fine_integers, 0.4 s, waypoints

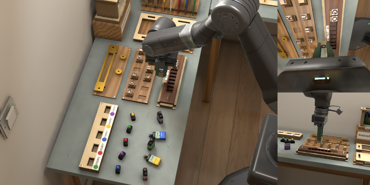R 571 -150 73, 0 0 -100, -99 -14 0, 17. Camera 250 849 1432, 22 -53 -82, -93 -36 -2
57111,-14991,7288,-23668,20620,17,1697

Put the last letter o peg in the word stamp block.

54439,-20217,6094,-23696,20652,-20,0
